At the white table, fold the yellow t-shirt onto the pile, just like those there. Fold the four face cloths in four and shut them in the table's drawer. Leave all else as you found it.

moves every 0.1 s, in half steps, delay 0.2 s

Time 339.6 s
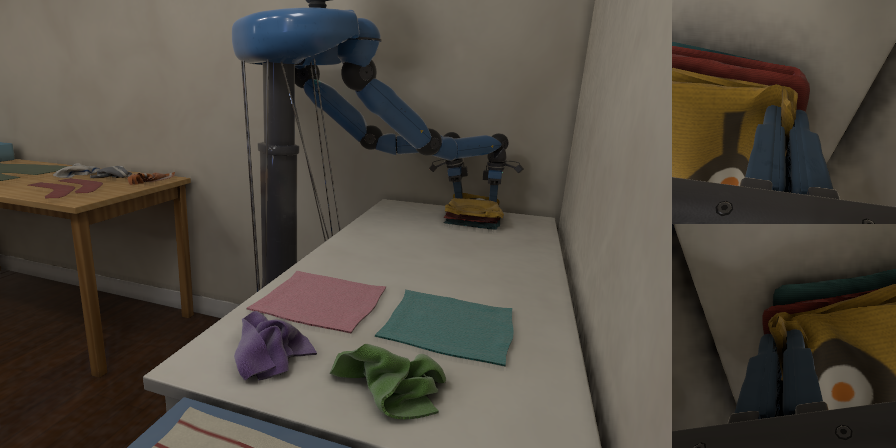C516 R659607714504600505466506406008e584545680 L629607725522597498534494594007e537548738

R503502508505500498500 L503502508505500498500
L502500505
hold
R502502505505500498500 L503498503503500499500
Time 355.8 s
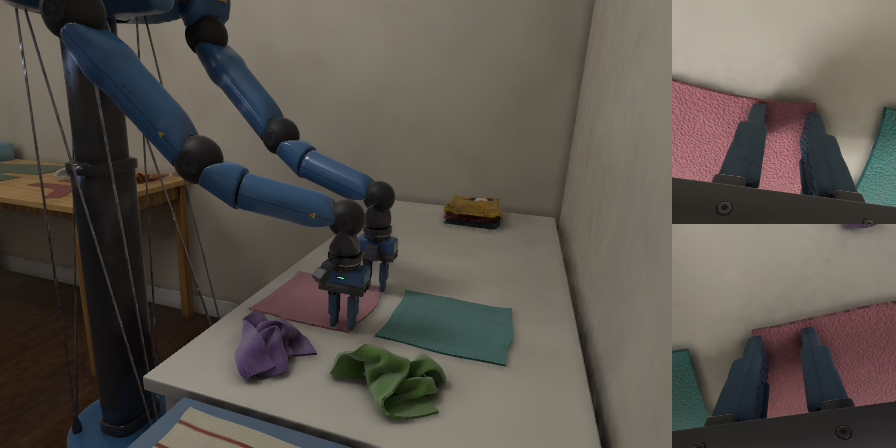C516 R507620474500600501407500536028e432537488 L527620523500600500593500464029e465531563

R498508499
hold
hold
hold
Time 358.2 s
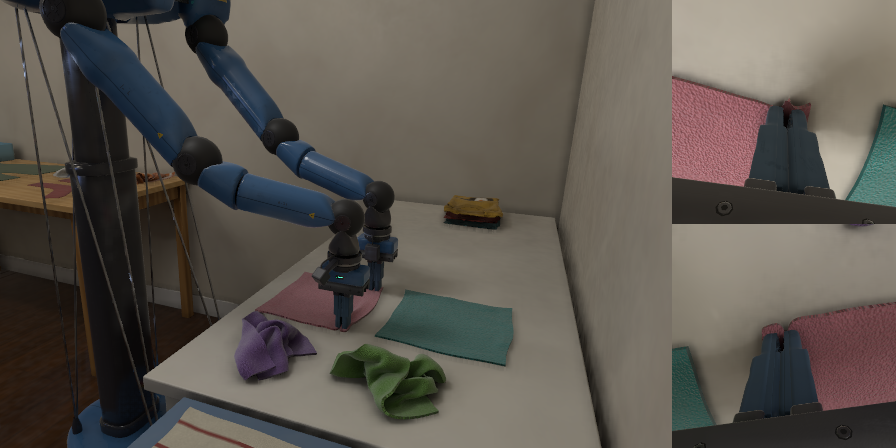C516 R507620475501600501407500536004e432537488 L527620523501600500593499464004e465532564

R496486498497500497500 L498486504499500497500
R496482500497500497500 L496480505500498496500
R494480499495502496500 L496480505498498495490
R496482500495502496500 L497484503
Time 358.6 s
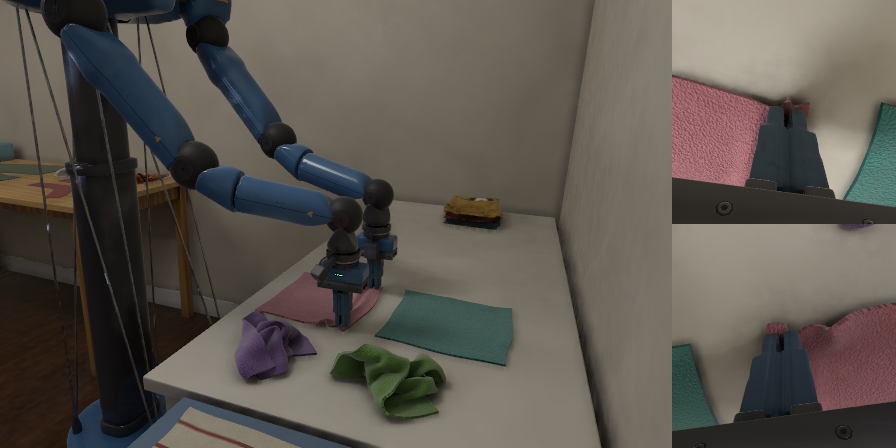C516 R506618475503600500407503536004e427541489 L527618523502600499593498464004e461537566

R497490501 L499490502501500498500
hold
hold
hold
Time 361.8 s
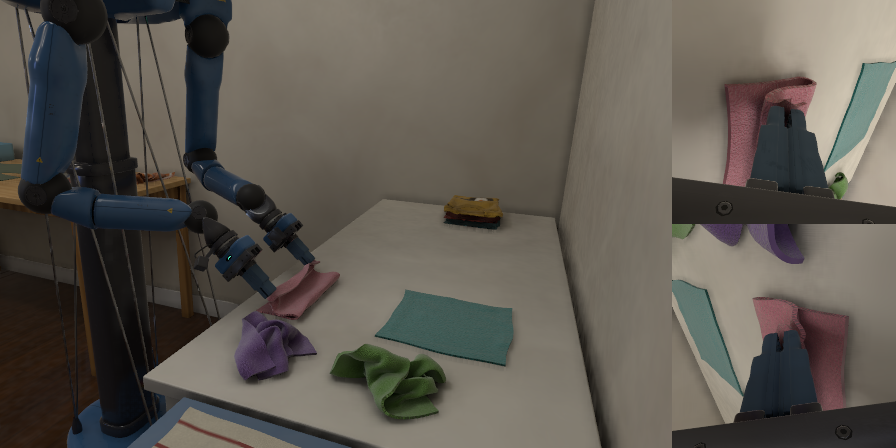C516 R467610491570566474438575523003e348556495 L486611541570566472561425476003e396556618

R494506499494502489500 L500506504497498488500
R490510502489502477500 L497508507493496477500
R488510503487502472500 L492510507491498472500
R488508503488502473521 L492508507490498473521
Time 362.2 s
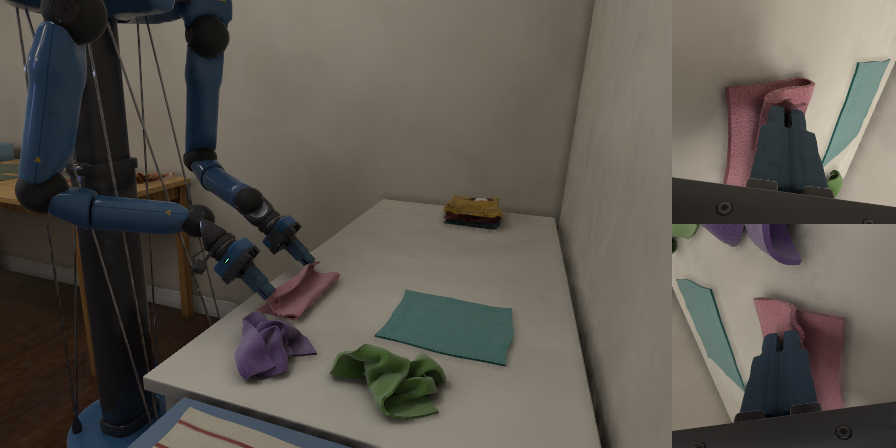C516 R466612491576559471445581521003e346555493 L486611541576559471555419479003e395556620

R492504503 L496504505494498484500
R497500501498500495500 L498500504
hold
R497498501500502500511 L497498501500500500513
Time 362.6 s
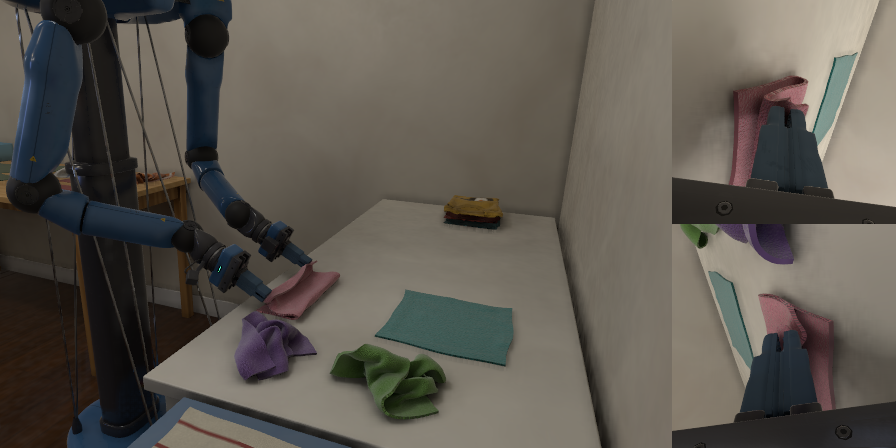C516 R465612492582547468456588517016e345554490 L485612542582547469544412483014e396555622

R484492506501502507500 L484494506502500505500
R471486511505500513503 L470488513505500513503
R462484516506498516500 L463484514506502516500
R465484515508500517500 L465482513508500517500
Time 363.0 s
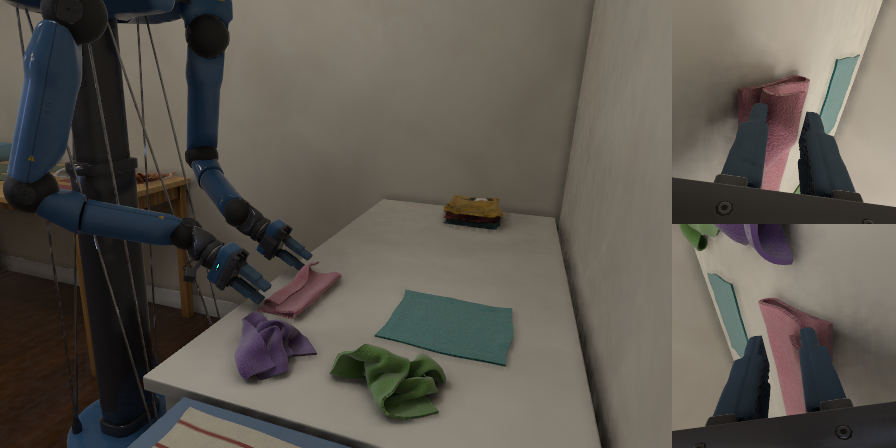C516 R461611493579552468452586518030e343553489 L481611543580552470549415482030e395554625

R481480507508502521500 L483478508509498519500
R501474498509500524503 L500476500511500525503
R508472497512500527500 L508474497510500527500
R508474497512500527500 L506474496509500528500
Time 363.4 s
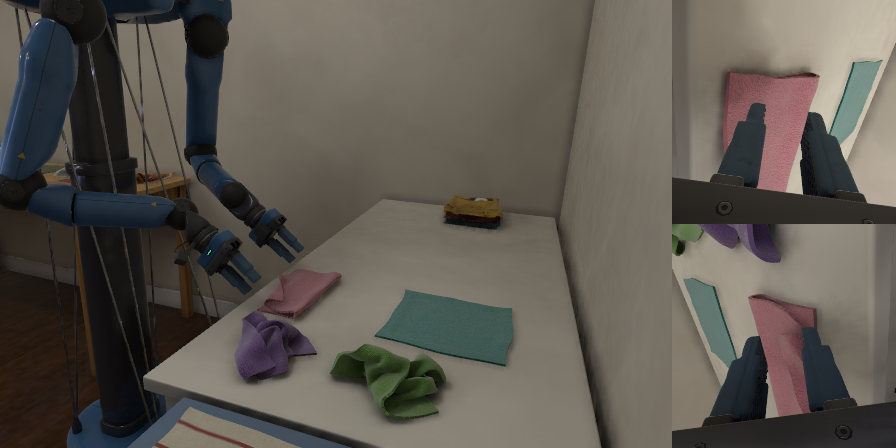C516 R457606494570565472439576523033e340553489 L477606545571566474561424476033e393553626

R507474499510500527500 L506472496511500529500
R505472498510500527503 L505472498512500527503
R505470498512500527500 L505472498510500527500
R504472500511500525500 L503474497511500525500
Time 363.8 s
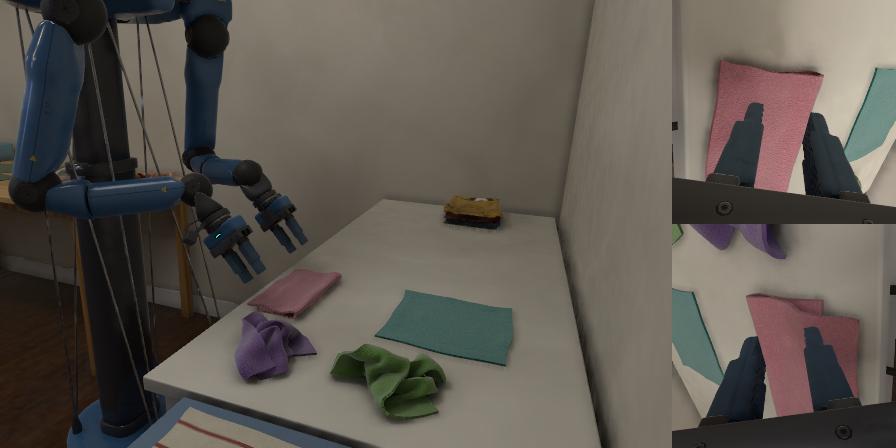C516 R458600494555581478425559529036e347555494 L478600544555581480576441471036e395556618

R503484499506500516500 L503482499507500514500
L500494500502500505500
hold
R497498501
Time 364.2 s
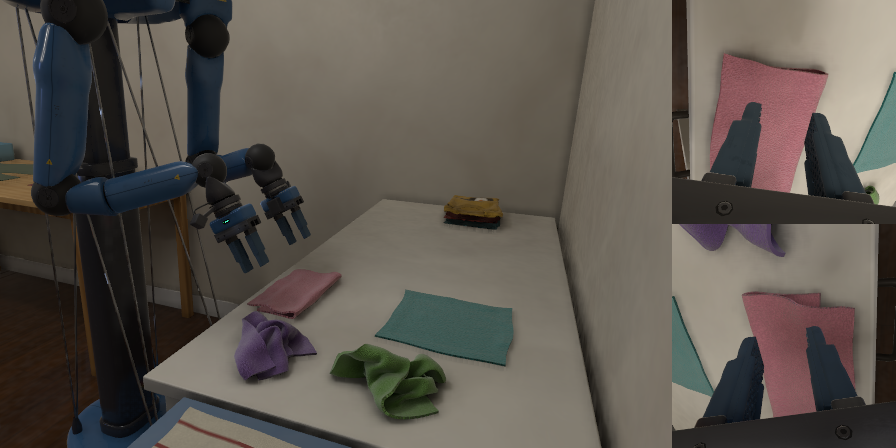C516 R459596494545588482418548532036e354557496 L479596544545588484582452469036e399558612

hold
hold
R499508502504512502500 L502506501498488504500
R498512504509526504500 L501512503496474509500
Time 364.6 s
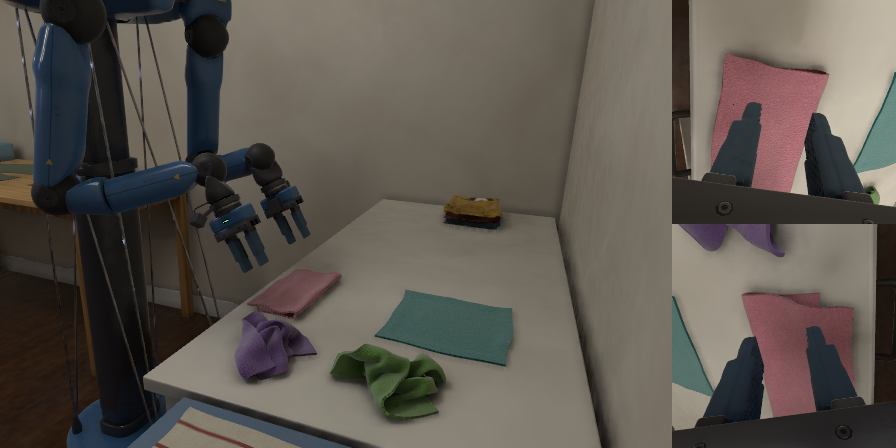C516 R459596494545588482418548532036e354557496 L479596544545588484582452469036e399558612

R500514504511530505500 L501514503496470509500
R500512504509530504500 L499514502496470509500
R498514504509530504500 L499514502495470511500
R500514504511530505500 L499514502495468511500
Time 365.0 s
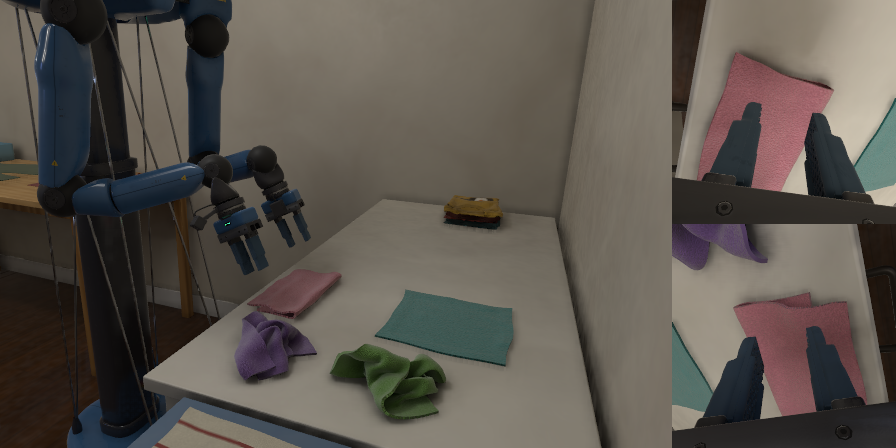C516 R458599495538590479426543552036e358558496 L479599544542590490590457489036e402558609

R499514506511530505500 L499512502496470509500
R497512505511530505500 L497514501496470509500
R497512505511530505500 L497514501495470511500
R499512506509530504500 L499514502495470511500
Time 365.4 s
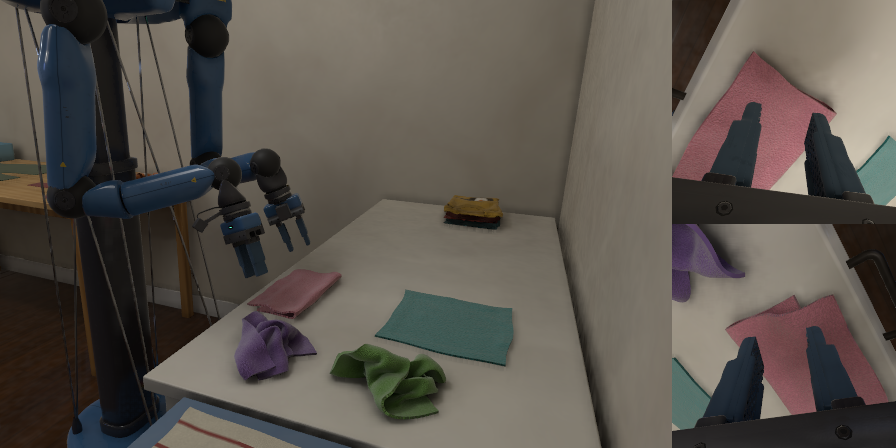C516 R458602496529593479439535571036e363559497 L479602545537593496593464512036e404559606

R499514506509530504500 L499512502495470511500
R497514505511530505500 L497512501496470509500
R497514505511530505500 L497512501498470510500
R499512506510530502500 L497514501495470511500
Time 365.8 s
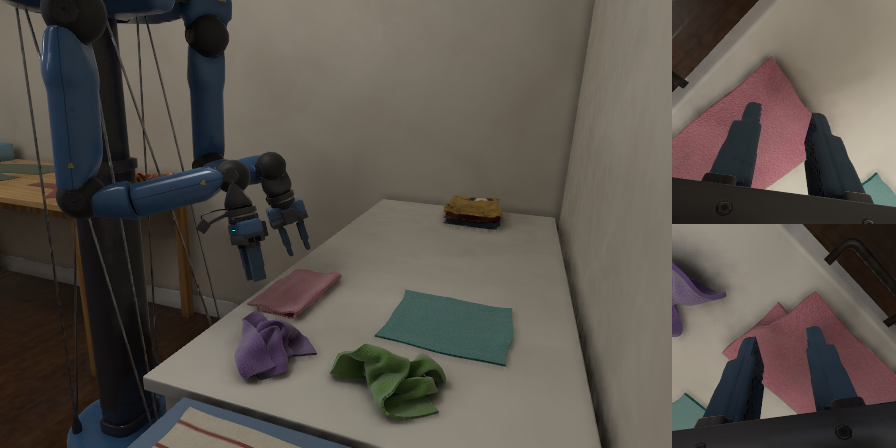C516 R458605497521596480456527586036e367559497 L478605545530596500590472535036e407559603

R499512506510530502500 L497514501495470511500
R499512506511530505500 L500512500496470509500
R498512508511530505500 L498512499496470509500
R498514508509530504500 L497514501495470511500
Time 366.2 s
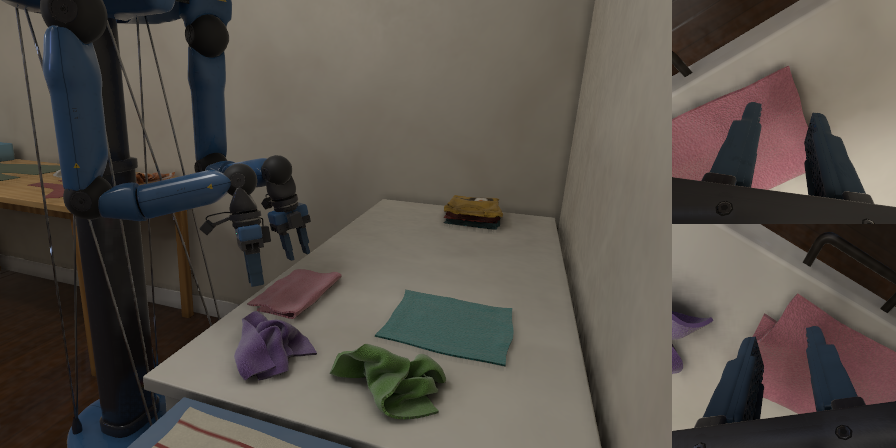C516 R458608499514598484477519595036e371559498 L478608545522598503581481556036e410559600

R499514506509530504500 L498512499495470511500
R499512506511530505500 L497512501496470509500
R499512506511530505500 L497512501496470509500
R498512508511530505503 L498514499495470511500
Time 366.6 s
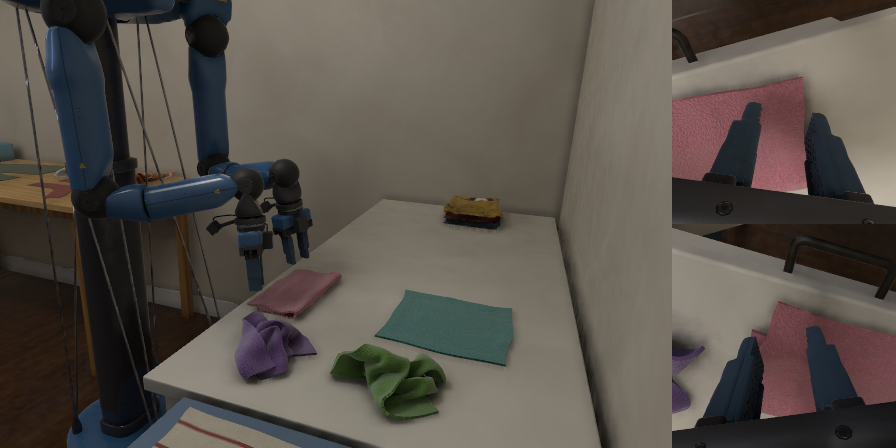C516 R457611500508599488497512599036e373559498 L478611545514599503568488572036e412559598

R498512508509530504500 L498512499495472511500
R501512507510530502500 L498512499496470509500
R498512508512530503500 L498512499496470509500
R498512508509528504500 L498512499496472509500
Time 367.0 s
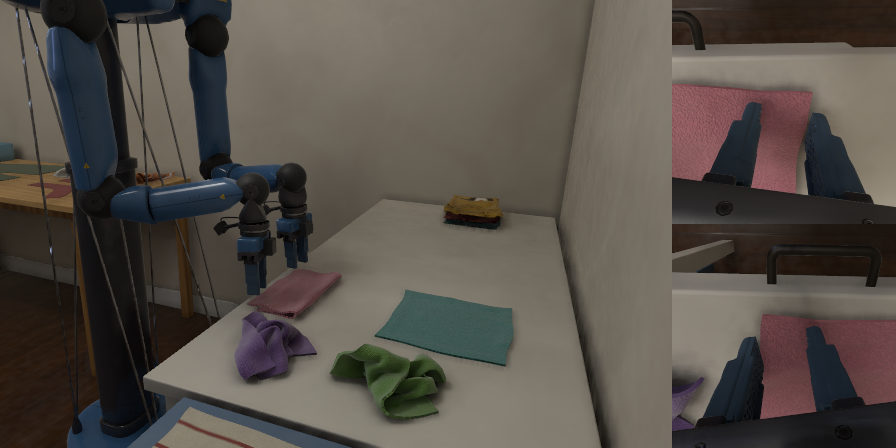C516 R457614502502600496523504597036e376559499 L477614545505600502548496588036e414559596

R500508504505516503500 L498506499497484505500
L498502499499496502500
R500498500
R500498500500500500500
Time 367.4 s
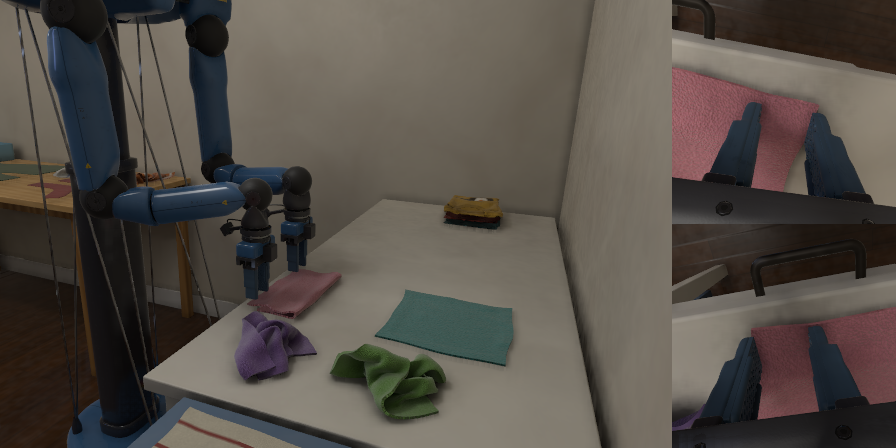C516 R457616503500600500536500593039e377559499 L477616545500600500536500593036e415559596

hold
hold
R500508500 L499506502
R501522503 L497518503
R501526503 L495516502
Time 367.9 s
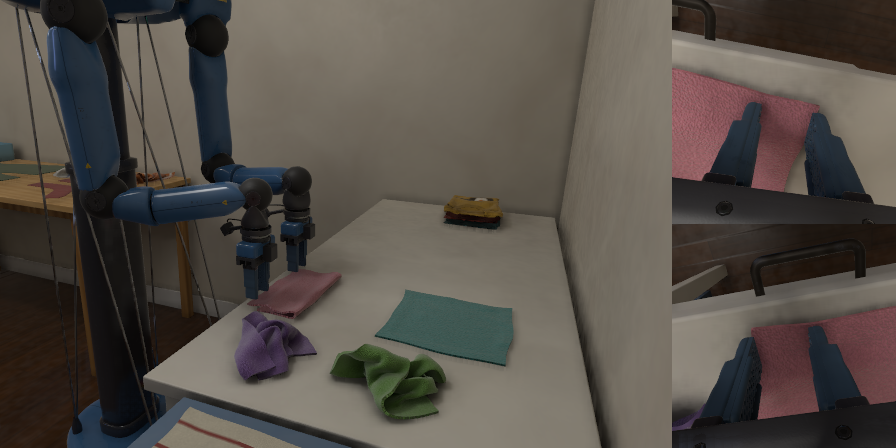C516 R457616503500600500536500593039e378559499 L477616545500600500536500593036e415559596

R500516500 L498502499
R500508500 L500496500
R500508500 L500500500
L500504500
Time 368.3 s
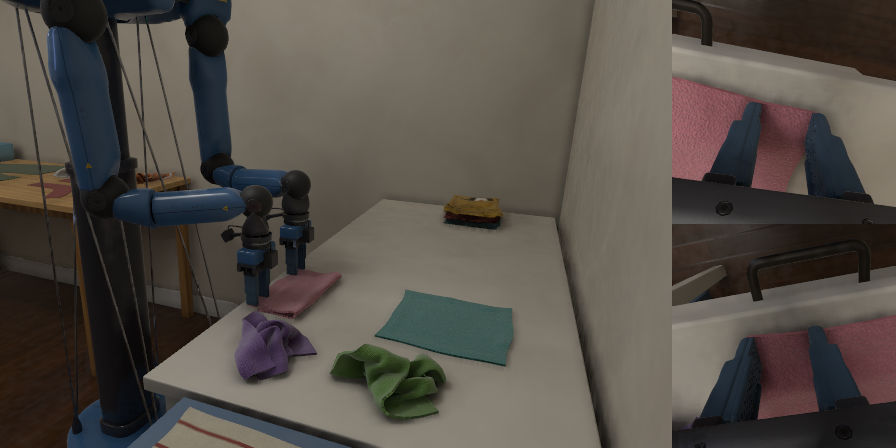C516 R457620503500600500536500593039e378559499 L476618545500600500536500593036e415559596

L503506499
R499508502500500500490 L501504498500500500492
R502506505 L498502495
R502506510502500501490 L497504492500500500490
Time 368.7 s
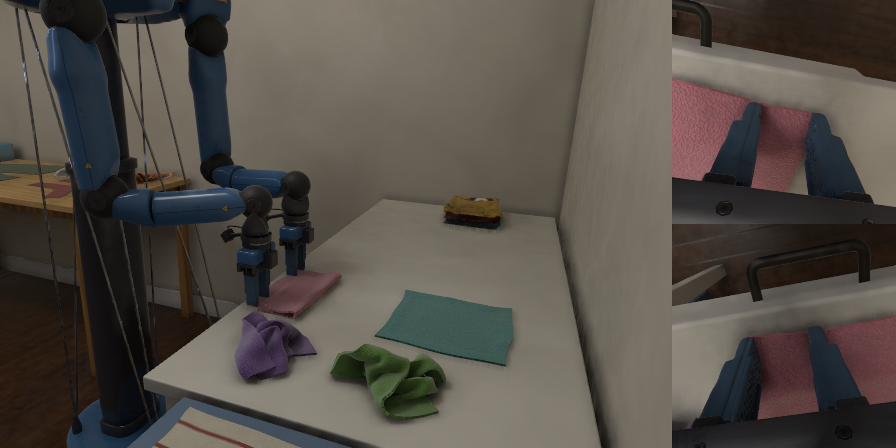C516 R457620503500600500536500593039e378559499 L476619545500600500536500593036e415559596

R502508510 L498504490500500500490
R502508510 L500504491500500500490
R502506510499500502490 L499506493500500500490
R502508510499500502490 L497506492500500500492
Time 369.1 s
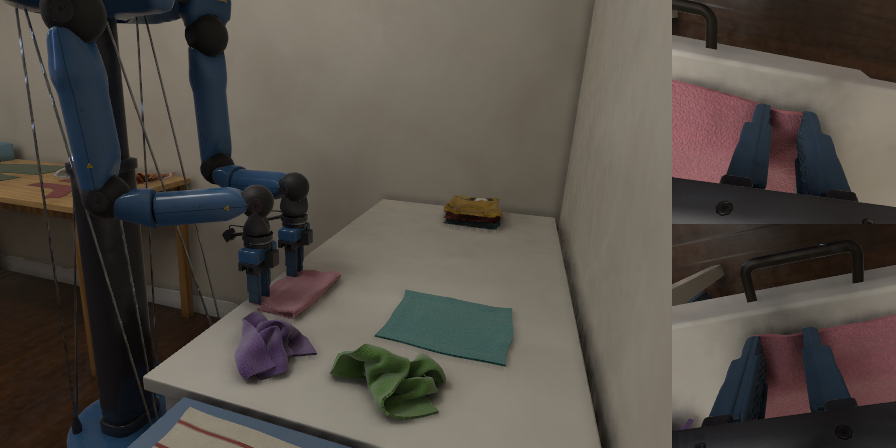C516 R458620505500600500536500593029e379559499 L475620543500600500536500593017e415559595

R503508508500500500490 L497506492499500502493
R501508507502500501491
R499508502502500501494
R497508501500500500495
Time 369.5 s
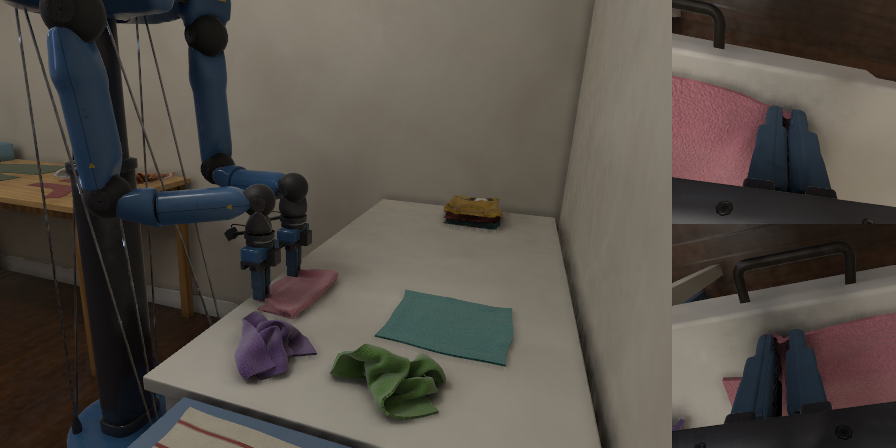C516 R459620507500600500536500593010e380559499 L475620542500600500536500593005e415559595

R498508499499500502500 L498506499
hold
hold
R501492498502500501490 L503492499502500501500
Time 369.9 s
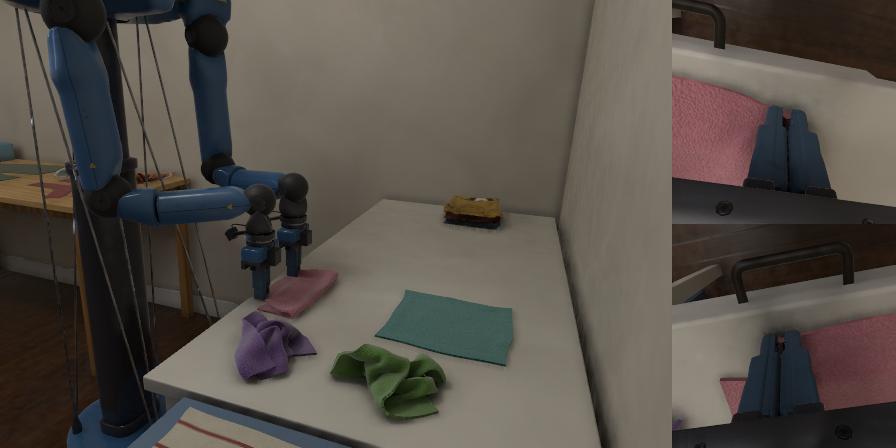C516 R459620507500600500536500593005e380559499 L475620542500600500536500593005e415559595

R504476495 L505478498
R507466494 L506468496
R509464495 L508464497500498500500
R517466492498500499500 L513466495499498497500
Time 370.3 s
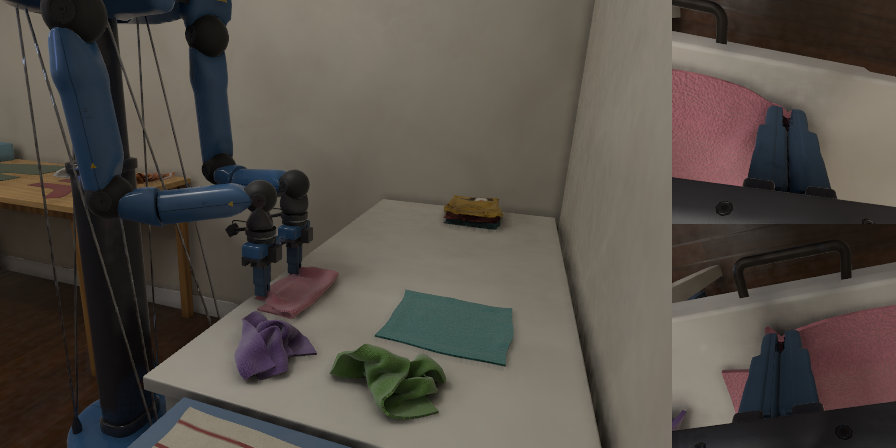C516 R460616506500600501536499593005e380559499 L476616541500600501536500593005e416559594

R525468489 L522468490
R528470487499500497500 L528470487499500497500
R529470485498500495500 L529472485499500497500
R529470485498500495500 L526472486498500495500
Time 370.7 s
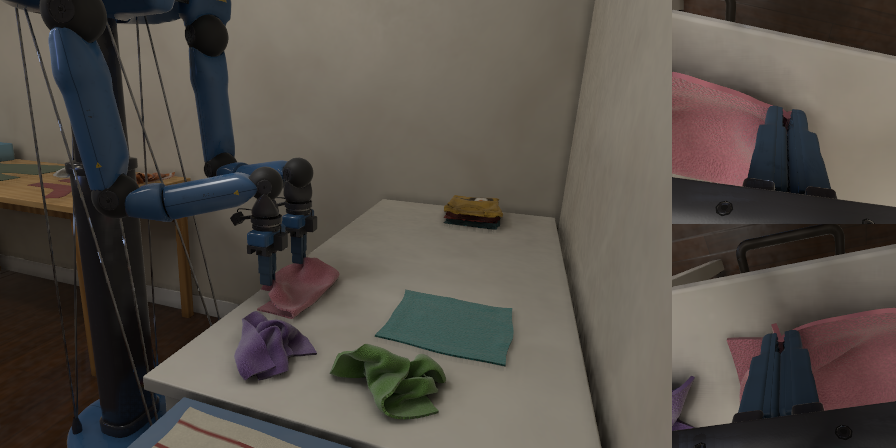C516 R465609504501600500536500593005e385558499 L480608539502600500535500593005e419558592

R526472488 L524472487
R514482493499500497500 L514482493499500497500
R503494497
hold
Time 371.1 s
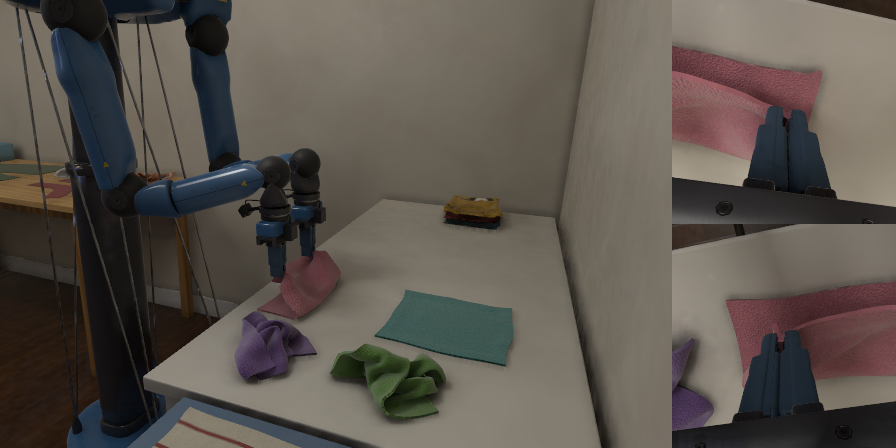C516 R470603501504600499536500593005e389558499 L485603537504600499536500593005e423558589

hold
hold
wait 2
R518490489498500495500 L519488491498500495500
R539478478496500489500 L538478480496500489500
